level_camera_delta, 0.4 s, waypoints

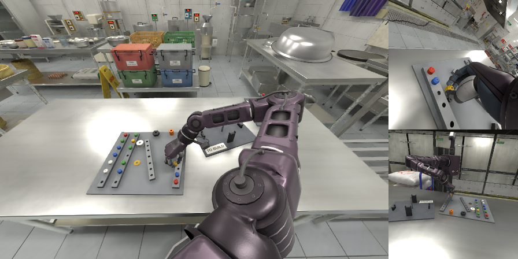R -78 469 288, -5 100 -2, -88 -5 -48, 8, tips 13 29 104, 21 49 105, 6 50 106, -8 35 48, -18 35 43. Base. Head -52 44. Camera 532, 0 70 72, 100 0 0

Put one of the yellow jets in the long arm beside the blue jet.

R511499495499500500492t500515494i497493497m499491496r500501499l500500500 B500500500
